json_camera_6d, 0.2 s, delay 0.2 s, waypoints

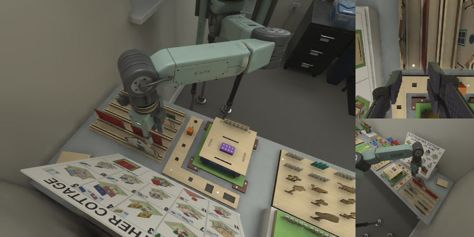R -78 46 549, 0 55 84, 43 -76 49, 36. Base. Camera 621, -1 -55 -83
{"arm": {"position": [-0.078, 0.046, 0.549], "rotation": [-0.904, -0.356, 0.237, 0.428, -0.757, 0.494], "gripper": 0.036}, "base": [0.000, 0.000, 0.000]}

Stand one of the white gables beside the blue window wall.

{"arm": {"position": [-0.132, 0.046, 0.554], "rotation": [-0.896, -0.369, 0.247, 0.444, -0.749, 0.492], "gripper": 0.036}, "base": [0.000, 0.000, 0.000]}
